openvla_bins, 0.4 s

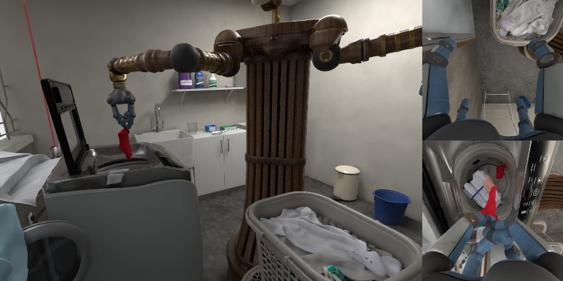R -430 -75 1101, 5 97 22, 94 3 -35, 0, tips 0 -3 173, -16 0 150, 1 16 181, 25 0 113. L 643 -124 514, 4 97 22, -94 -4 35, 195, tips 0 110 179, 110 0 179, 0 -110 179, -110 0 179. Camera 1328, -4 -97 -22

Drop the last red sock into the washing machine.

114 184 148 128 128 128 0 128 128 128 128 128 128 128 128 128 128 128 128 128 128 128 128 128 128 255 128 128 128 128 128 128 128 128 128 128 128 128
